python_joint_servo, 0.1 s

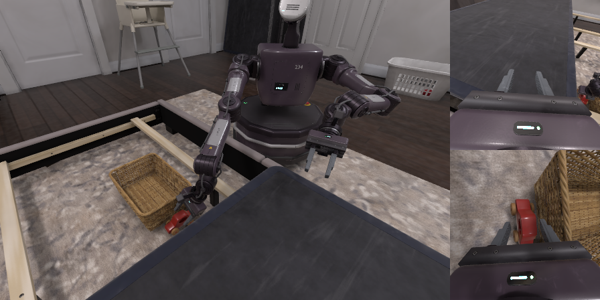R joints 70 15 -85 3 -61 -31 -62, 627 -472 80, 3 -52 -85, -70 -62 36, 62. L joints 76 26 -68 86 -36 -35 -89, 713 -27 408, 80 -41 -44, -45 -89 0, 45. Torso joints 18. Camera 1211 -286 829, -81 -2 -58, -2 100 1
right.servo_j([1.230, 0.260, -1.492, 0.054, -1.073, -0.533, -1.074])
right.gripper.move(0.062)
left.servo_j([1.328, 0.456, -1.195, 1.500, -0.634, -0.603, -1.555])
left.gripper.move(0.045)
torso.move(0.018)

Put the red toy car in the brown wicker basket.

right.servo_j([1.186, 0.279, -1.273, 0.044, -0.952, -0.693, -1.236])
